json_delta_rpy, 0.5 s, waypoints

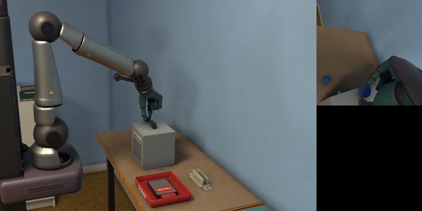R 444 115 1008, -1 0 -100, 70 71 -1, 18, tips 15 24 124, 15 69 125, 7 43 74, -10 40 66, -21 40 59. Camera -39 -1246 1493, 35 89 -29, 93 -36 1

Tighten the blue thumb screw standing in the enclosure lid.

{"arm": {"position": {"x": 1.2, "y": 0.7, "z": -1.3}, "rotation": {"roll": 0.0, "pitch": -0.2, "yaw": 70.0}, "thumb": {"thumb_x": 0.2, "thumb_y": -0.5, "thumb_z": 0.1}, "index": {"index_x": -0.2, "index_y": -0.2, "index_z": 0.0}, "middle": {"middle_x": -0.1, "middle_y": -0.1, "middle_z": -0.1}, "ring": {"ring_x": -0.8, "ring_y": -0.2, "ring_z": 0.1}, "little": {"little_x": 0.2, "little_y": 0.0, "little_z": 0.1}}}
